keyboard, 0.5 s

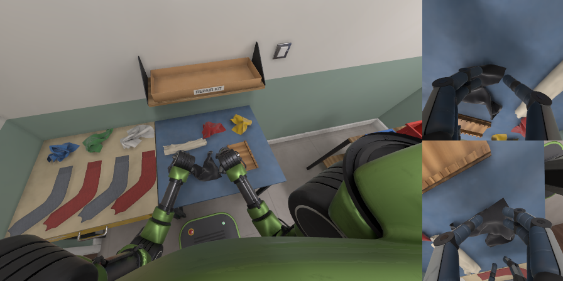R 58 800 326, -9 100 -2, -5 -2 -100, 34, tips 0 -26 145, 12 25 146, -12 25 147. L -132 814 325, 9 100 2, -55 3 83, 36, tips 0 27 146, 12 -26 146, -12 -27 146. Base. Camera 1669, 0 85 53, 100 0 0

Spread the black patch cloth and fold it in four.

R> d1 f12 s15 e3 x1 L> d4 f4 w3
